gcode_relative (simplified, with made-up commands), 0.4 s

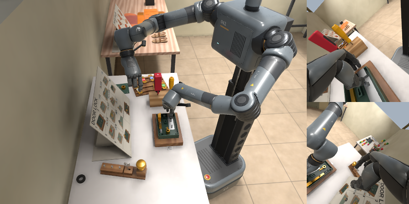R 601 -59 344, 0 1 -100, 17 98 1, 24, tips 17 18 124, 26 74 125, 6 44 75, -13 40 67. L 408 -56 73, 2 0 -100, 42 91 1, 33, tips 17 -21 123, 26 -70 124, 6 -71 125, -14 -43 56. Base. Camera 905 698 1005, -33 -65 -69, -89 47 -1

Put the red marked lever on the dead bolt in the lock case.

T1 G91 G1 X0.0 Y0.0 Z0.0 A0.0 B0.0 C0.0 S24.7
T2 G91 G1 X-0.1 Y0.1 Z7.1 A0.0 B0.0 C0.0 S34.2
T2 M100 (thumb) -0.5 -2.0 -0.1
T2 M100 (index) 0.1 -1.2 0.0
T2 M100 (middle) 0.0 -0.9 0.0
T2 M100 (ring) -0.1 2.2 6.4
